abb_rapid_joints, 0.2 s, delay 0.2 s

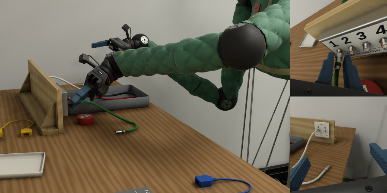R joints 1 16 14 125 57 -49 136, 726 -348 135, 91 41 -7, 41 -87 26, 110. L joints 76 42 -96 103 13 -95 -125, 892 266 79, 72 55 -42, 12 -70 -70, 17. Torso joints 641. Camera 977 1631 452, -21 -94 -25, -98 22 0
T_ROB_R: MoveAbsJ [1.1,15.8,14.4,124.6,56.5,-48.9,135.9], vmax, fine, tool0;
T_ROB_R: g_MoveTo 110.0;
T_ROB_L: MoveAbsJ [76.3,41.5,-95.8,103.3,12.8,-94.5,-124.9], vmax, fine, tool0;
T_ROB_L: g_MoveTo 17.5;
Set_torso [640.7];

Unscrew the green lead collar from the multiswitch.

T_ROB_R: MoveAbsJ [1.1,15.8,14.4,124.7,56.6,-48.9,135.9], vmax, fine, tool0;
T_ROB_L: MoveAbsJ [78.0,39.1,-99.3,101.3,11.0,-99.7,-130.9], vmax, fine, tool0;
